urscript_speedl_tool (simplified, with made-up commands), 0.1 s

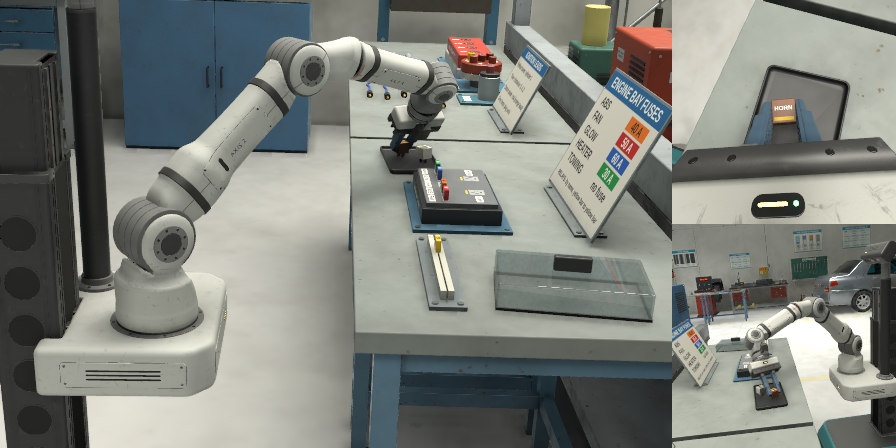R 165 573 2117, -26 76 59, 92 0 40, 25. Base. Camera 607, 1 34 94, 100 -3 0

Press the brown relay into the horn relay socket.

speedl(in_tool([0.024, 0.002, -0.028, 0.00, 0.00, 0.00]), a=5)
rq_move(254)
set_base([0.000, 0.000, 0.00])
